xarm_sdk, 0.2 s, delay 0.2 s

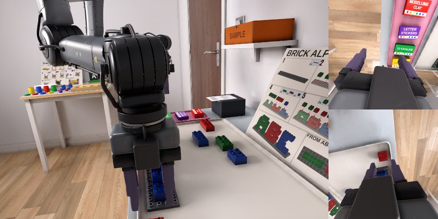R 287 -542 836, 0 0 -100, -99 -11 0, 44. L 320 140 881, 0 0 -100, 0 -100 0, 94. Base. Camera 323 -821 1062, -2 96 -28, 100 0 -7
right.set_servo_cartesian([287.1, -541.9, 836.2, -179.9, 0.2, -83.7])
right.set_gripper_position(401)
left.set_servo_cartesian([319.5, 139.9, 880.6, 180.0, 0.0, 0.0])
left.set_gripper_position(850)
base.move(0.0, 0.0, 0.0)

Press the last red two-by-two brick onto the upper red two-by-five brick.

right.set_servo_cartesian([286.2, -540.5, 808.0, -180.0, -0.3, -83.6])
left.set_servo_cartesian([319.5, 140.1, 880.8, 180.0, 0.0, 0.0])
base.move(0.0, 0.2, 0.0)
